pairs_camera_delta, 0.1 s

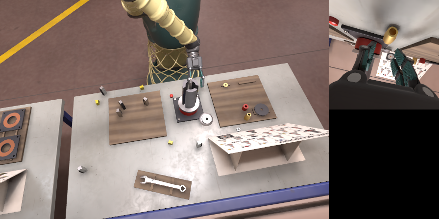R 175 -138 1104, 10 99 1, 99 -10 -2, 51. Base. Camera 993, -6 -45 -89

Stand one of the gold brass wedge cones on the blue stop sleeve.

position x=+1 y=+7 z=+15 rotation rx=+0.0 ry=-0.5 rz=-1.0 | base forward=+0 left=+0 turn_left=+0.0
